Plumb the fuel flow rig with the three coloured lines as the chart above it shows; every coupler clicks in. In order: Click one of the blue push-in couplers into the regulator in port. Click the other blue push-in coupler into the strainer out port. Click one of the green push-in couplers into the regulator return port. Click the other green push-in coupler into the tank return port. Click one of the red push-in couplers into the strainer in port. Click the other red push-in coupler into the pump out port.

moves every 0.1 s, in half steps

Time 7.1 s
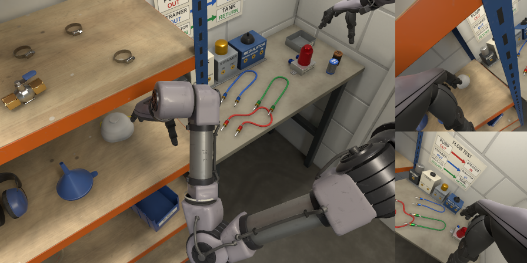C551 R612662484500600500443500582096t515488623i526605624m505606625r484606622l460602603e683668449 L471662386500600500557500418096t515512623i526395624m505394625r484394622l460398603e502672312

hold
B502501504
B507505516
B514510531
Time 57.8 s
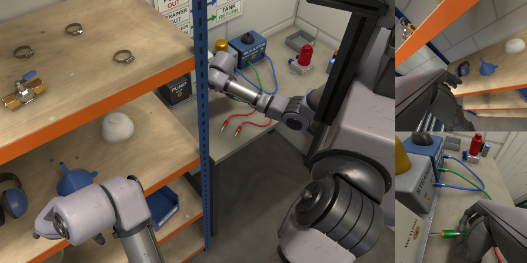C551 R518737496457588520589539521001t516531609i521549609m505545563r488543556l472540551e576697426 L431662319500600500588500453096t515512623i526395624m505394625r484394622l460398603e492672267

R490500518504504504500
R490500518
R491500513
R491500510
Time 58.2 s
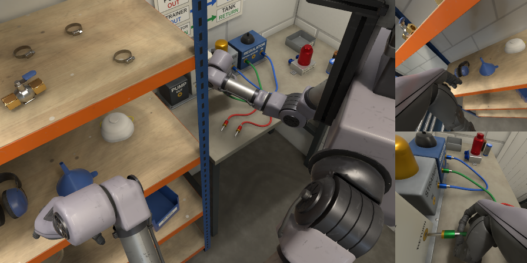C551 R516737499456587521589540521001t516531609i521549609m505545563r488543556l472540551e574696428 L431662319500600500588500453096t515512623i526395624m505394625r484394622l460398603e492672267

R491500510
R493502510
R492504509
R491508510
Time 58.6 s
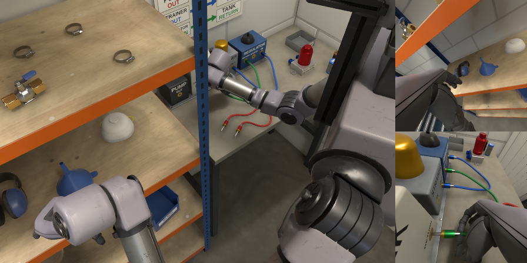C551 R514738501456587521589540521001t517531609i521549609m505545563r488543556l472540551e572695430 L431662319500600500588500453096t515512623i526395624m505394625r484394622l460398603e492672267

R489506512t502520490
R484498521
R476492530i499482486
R473490533
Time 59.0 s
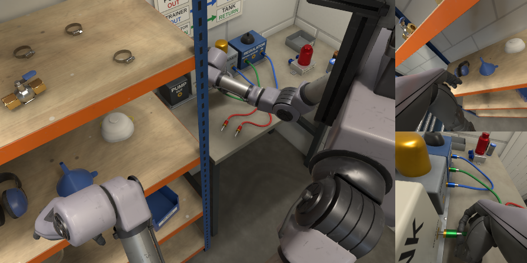C551 R512739504456587521589540521000t514531608i521549609m505545563r488543556l472540551e569692432 L431662319500600500588500453096t515512623i526395624m505394625r484394622l460398603e492672267

R475488531
R475486531t504519492
R472484534
R479488524
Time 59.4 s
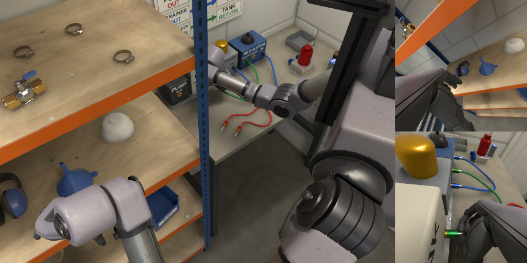C551 R510738506457588521590540520000t513532608i521549609m505545563r488543556l472540551e566690434 L431662318500600500588500453096t515512623i526395624m505394625r484394622l460398603e492672267

R479486524
R477486525
hold
R483492519
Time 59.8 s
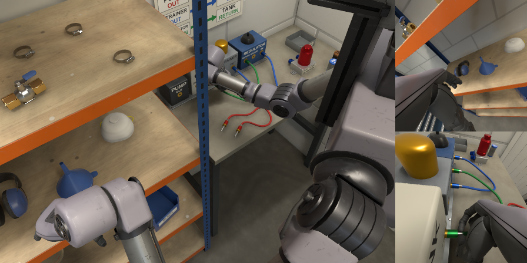C551 R510738506457588521590539520000t513532607i521550609m505545563r488543556l472540551e565690435 L432662318500600500588500453096t515512623i526395624m505394625r484394622l460398603e492672267

R491498513
R495502509
R496504504
R497504503
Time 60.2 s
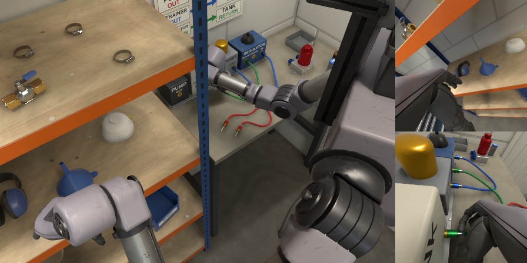C551 R510738506456587522589540521000t514532607i521549609m505545563r488543556l472540551e567691434 L431662319500600500588500453096t515512623i526395624m505394625r484394622l460398603e492672267

hold
R496502504
hold
Ri499482487
R497502503t503512495i499491492m500499503r500499502l500500502
Rt502499499i501509499m500498507r500499505l501498505
R499502501t502490502i502521501m500499507r500498509l501498506
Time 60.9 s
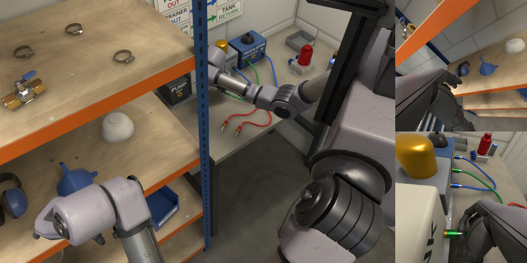C551 R510738506456587522589540521000t513532607i521551608m505544566r488542558l473539553e567691434 L431662319500600500588500453096t515512623i526395624m505394625r484394622l460398603e492672267

R500500500t502488501i502523501m500500506r500498508l501498506
R503492500t501488501i501515501m500500506r500499507
R501480499t500495500r500500505l500500502
R501464499501492499500t500499500r500500501
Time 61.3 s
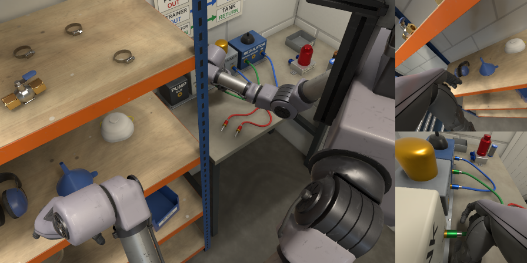C551 R511736506456587522589540521024t515519608i523573609m505543574r489540568l473537559e567691434 L431662319500600500588500453096t515512623i526395624m505394625r484394622l460398603e492672267

R500454497501480496500r500500499
R504462490503464494500i500499500r500500498
R506476484503450494500
R513490474504444493500
